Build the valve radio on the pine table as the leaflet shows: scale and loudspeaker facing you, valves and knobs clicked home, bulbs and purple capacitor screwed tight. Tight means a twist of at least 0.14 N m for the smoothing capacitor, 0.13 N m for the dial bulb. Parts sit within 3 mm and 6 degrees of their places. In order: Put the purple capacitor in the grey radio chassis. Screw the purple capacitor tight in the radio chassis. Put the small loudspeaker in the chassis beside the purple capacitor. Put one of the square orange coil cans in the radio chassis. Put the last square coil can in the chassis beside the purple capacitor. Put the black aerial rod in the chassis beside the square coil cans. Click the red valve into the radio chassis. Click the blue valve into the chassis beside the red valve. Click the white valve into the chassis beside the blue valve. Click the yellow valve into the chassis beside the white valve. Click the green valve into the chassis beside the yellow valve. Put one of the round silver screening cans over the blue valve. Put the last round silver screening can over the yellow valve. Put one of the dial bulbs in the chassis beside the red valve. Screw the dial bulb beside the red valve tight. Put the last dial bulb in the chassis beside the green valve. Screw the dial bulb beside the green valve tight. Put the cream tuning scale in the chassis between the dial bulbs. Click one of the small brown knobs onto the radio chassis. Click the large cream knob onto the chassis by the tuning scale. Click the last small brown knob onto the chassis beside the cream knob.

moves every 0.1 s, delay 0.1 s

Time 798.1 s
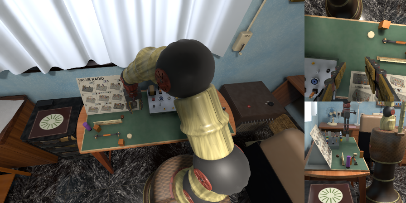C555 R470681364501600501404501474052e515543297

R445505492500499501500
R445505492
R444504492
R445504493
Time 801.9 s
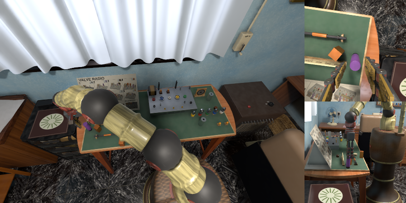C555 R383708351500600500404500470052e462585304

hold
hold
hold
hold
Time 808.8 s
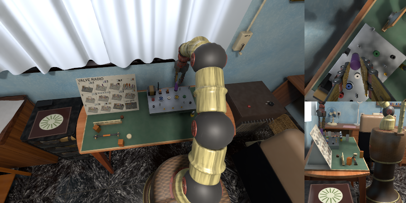C555 R549691433500600501573501432028e546571340

R500504498
R500505498
R499504498
hold
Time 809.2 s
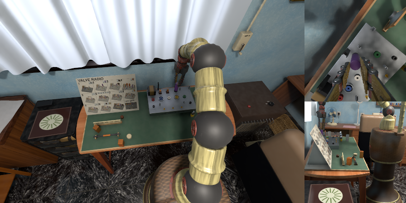C555 R549694433500600502573501432028e546572341

hold
R500499498499523500490
R500499498499546500500
R500499498499557500500
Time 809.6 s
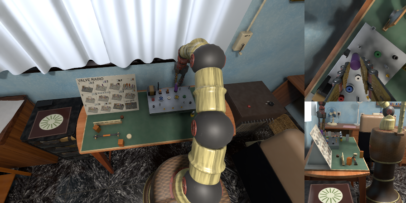C555 R549694434500600502566502424028e546572341

R500499498499558500500
R500499498499558501500
R499499498499558501500
R499499498499558501500
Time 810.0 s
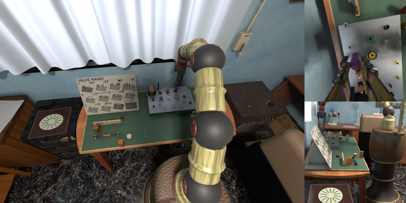C555 R549694434500600502490502401028e546572341

R499499498499558501500
R500499498499558501500
R500499498500559501500
R500499498500559501500
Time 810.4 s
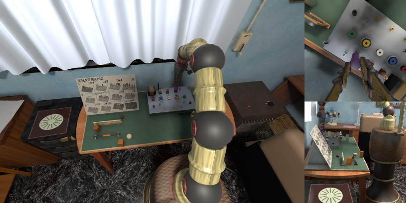C555 R549694434501600502420502440028e546572341

R500499498500558502500
R500499498500558502500
R500499498500558502500
R500499498500558502500
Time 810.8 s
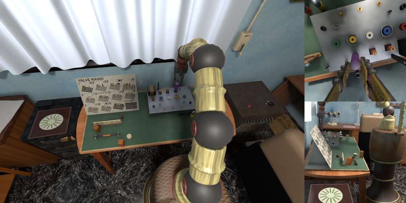C555 R549694434501600502402501519028e546572341

R500499498500558502500
R500499498501558502500
R500499498501558502500
R500498498501559501500
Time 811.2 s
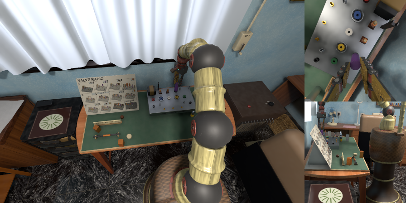C555 R549695433501600501447500585028e546573341

R500498498501559501500
R500498498501558501500
R500498498501558501500
R500498498501558500500
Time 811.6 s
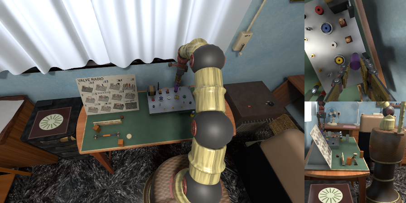C555 R549695433500600501526499596028e546573341

R500498498500555500500
R500498498500535500500
R500498498500514500500
hold
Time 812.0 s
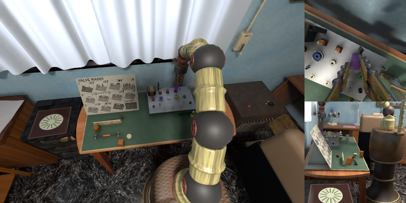C555 R549695433500600502583499556028e546572341

hold
R500498498500500500510
R500498498500500500509
hold
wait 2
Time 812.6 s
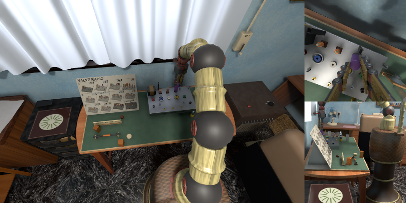C555 R549695433500600502584499554029e546572341

hold
R499498500500496500500
R499498499500477500500
R500498499500457500500
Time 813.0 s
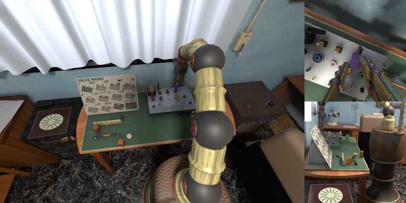C555 R549695434500600501583499555037e546573341

R500498499501446499500
R500498499501443499500
R499498498500443500500
R500498499500443500500
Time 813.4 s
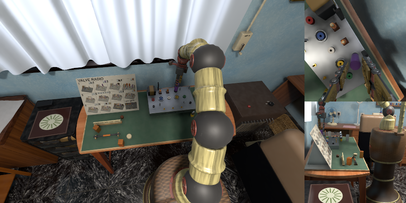C555 R549695434500600502529498596037e546572341

R500499499500444500500
R500498499501444499500
R499498498500443499500
R499497498500443499500
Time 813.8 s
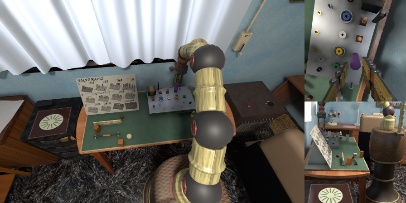C555 R549695433500600502451499587037e546573341

R500499499500443500500
R500499499500444500500
R500499499500444500500
R500498499501443500500
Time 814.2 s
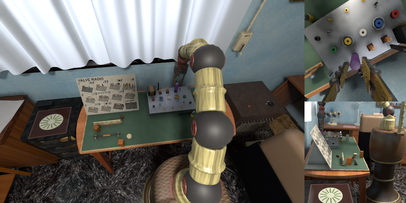C555 R549695434500600501403500525037e546573341

R500497499501443499500
R500497498501443499500
R499498498500443499500
R499499498500444500500
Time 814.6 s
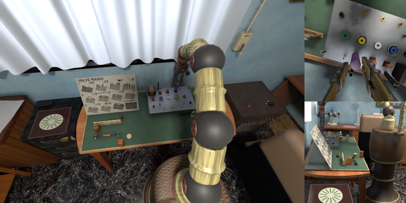C555 R549694434500600502415501447037e546572341

R499499499500444500500
R500498499500443499500
R500498499501443499500
R500498499501444500500
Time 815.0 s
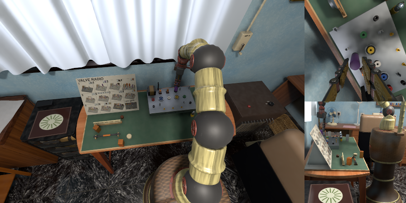C555 R549695433500600501479501402037e546573341

R500498498500444500500
R500498499500443499500
R499498499501443499500
R499498499501447500500
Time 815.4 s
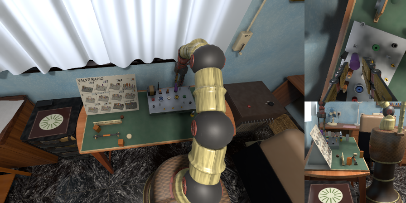C555 R549695434500600501556501417037e546573341

R499498498500466500500
R500499498500486500500
R500499499
R500498499500500500463
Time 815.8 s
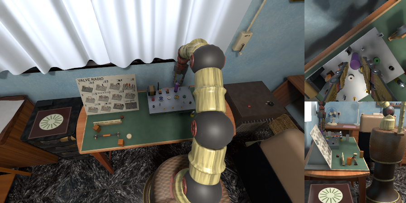C555 R549695434500600501589501455037e546573341

hold
hold
hold
hold
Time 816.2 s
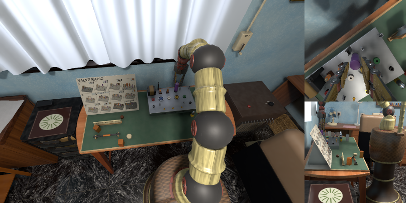C555 R549695434500600501589501455031e546573341

hold
hold
hold
R500498498500504500500
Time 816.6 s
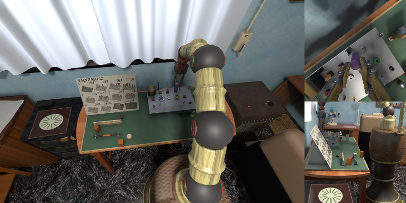C555 R549695434500600501589501455028e546573341

R500498498500523500500
R500498498500543500500
R500498498500554500500
R500498498500556501500
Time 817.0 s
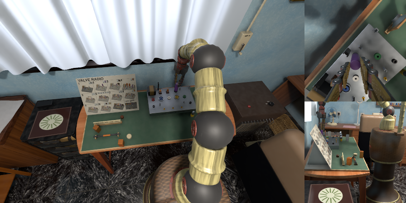C555 R549695433500600502572501431028e546573341

R500498498500557501500
R500498498500557501500
R500498498500557501500
R500498498500557501500
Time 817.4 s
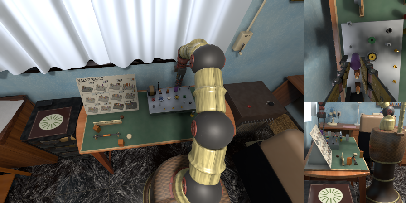C555 R549695433500600502500502400028e546573340

R500498498500557501500
R500498498500557501500
R500498498500557501500
R500498498500557501500
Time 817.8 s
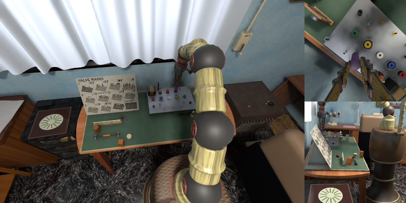C555 R549695433500600502428501431028e546573340

R500498498499557501500
R500498498499557501500
R499498498500557501500
R499498498500557501500
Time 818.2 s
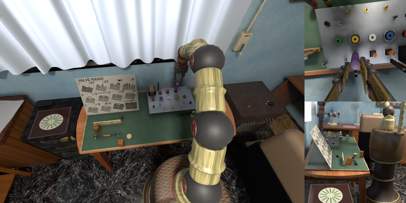C555 R549695433501600502400501504028e546573341

R499498498500557502500
R499498498500557502500
R499498498501557502500
R499497498501557501500
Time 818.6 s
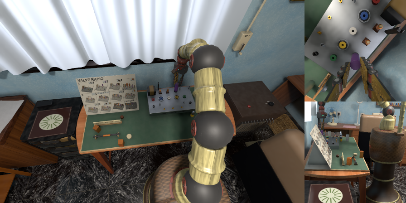C555 R549695433501600501434500575028e546573341

R499497498501557501500
R499497498501557501500
R499497498501557501500
R499497498501556501500
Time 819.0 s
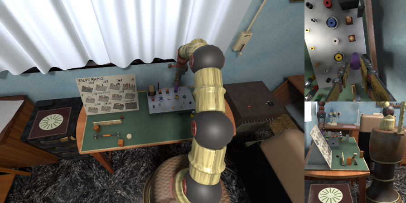C555 R549695433501600501509499600028e546573341

R499497499501556501500
R499497499501553500500
R500497499501535500500
R500497499501514500500
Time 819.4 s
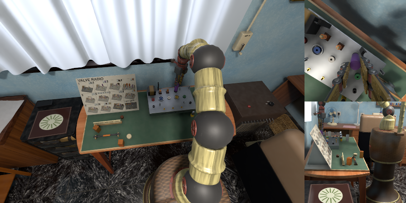C555 R549695433500600501576499564028e546573341

hold
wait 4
R500496499
Re499502507
hold
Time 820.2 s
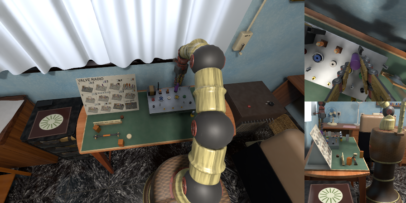C555 R549695433500600501584500554028e546573341

hold
hold
R500496499501500500510
R500496499501500500509
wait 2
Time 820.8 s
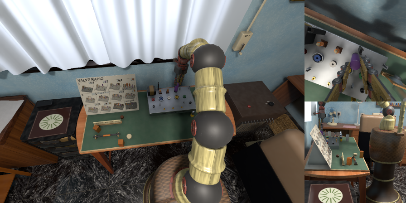C555 R549695433500600501584500554028e546572341

hold
hold
R499499499500488500500
R500499498500467499500
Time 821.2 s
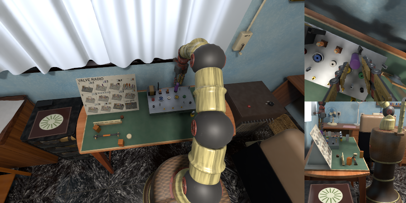C555 R549694434500600502584499554037e546572341

R500498498500450499500
R499498498500444499500
R499498499500443500500
R500499499500443500500
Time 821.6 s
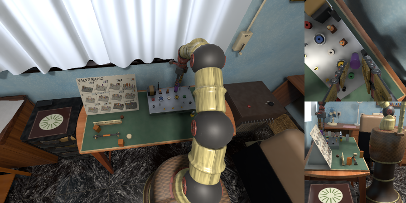C555 R549694434500600502538498592037e546572341

R500498499500444500500
R500498498500444499500
R500498498500443499500
R500498498500443500500
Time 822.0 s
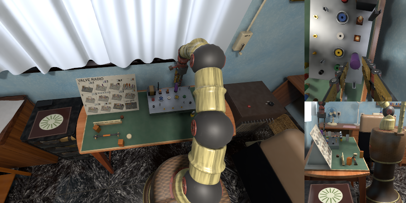C555 R549694434500600501460499592037e546572341

R499498499500444500500
R500498499501444500500
R500499499501443500500
R500498499500443499500
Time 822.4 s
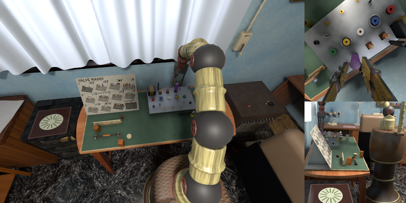C555 R549694434500600501406499535037e546572341

R499498499500443499500
R499498499500443499500
R500498498500444500500
R500498498501444500500
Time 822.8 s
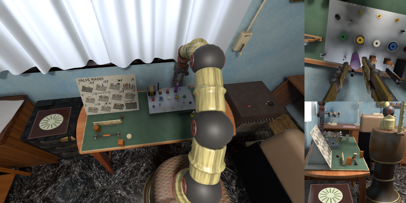C555 R549694434500600501410501456037e546573341

R500498499501443500500
R500498499501443499500
R499498499500443499500
R499498498500444499500
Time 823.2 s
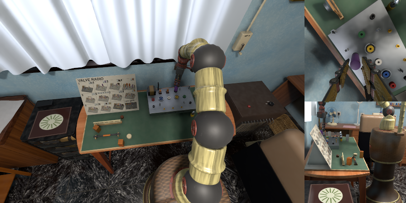C555 R549694434500600502470502405037e546572341

R499498499500444500500
R500498499500443500500
R500498499501443500500
R500498498501443500500
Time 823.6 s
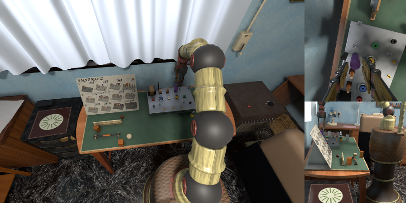C555 R549694434500600501548501412037e546573341

R500498498501456500500
R500498498500477499500
R499499499
hold
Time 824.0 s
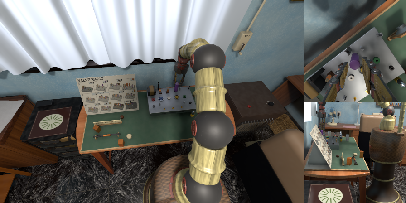C555 R549694434500600502589501455037e546572341

R499498499500500500463
hold
hold
hold
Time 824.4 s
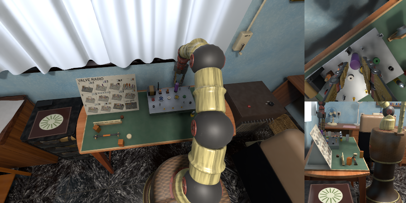C555 R549694434500600501590500455037e546573341

hold
hold
hold
hold
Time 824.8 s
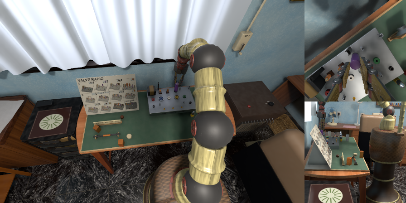C555 R549694434500600501589500455028e546572341

hold
hold
hold
R500498498
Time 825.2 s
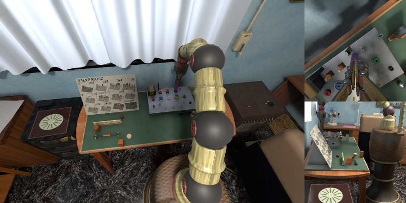C555 R549694434500600501589500455000e546573341

R500498498500512500500
R500498499500534501500
R500498499500550501500
R500498499500556500500
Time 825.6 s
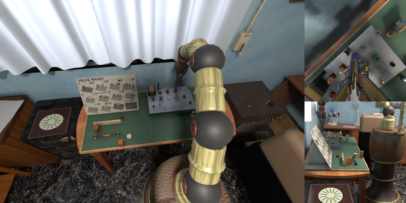C555 R549694434500600501578501438000e546573341

R499498499500557500500
R499498499500557500500
R500498498500557500500
R500498498500557500500
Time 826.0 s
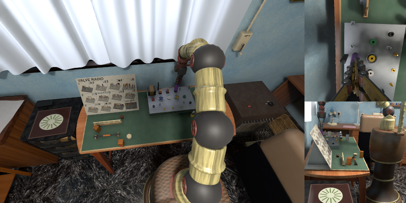C555 R549694434500600502510502401000e546573341

R499498499500557501500
R499499499500557501500
R500499499500556500500
R500498498500556500500
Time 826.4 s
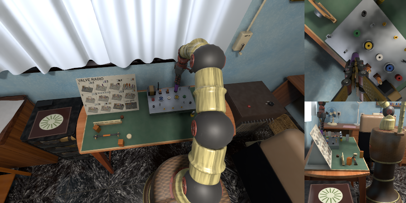C555 R549694434500600502435501424000e546572341

R499498498500557501500
R500498499500557501500
R500499499500557501500
R500499499500557500500
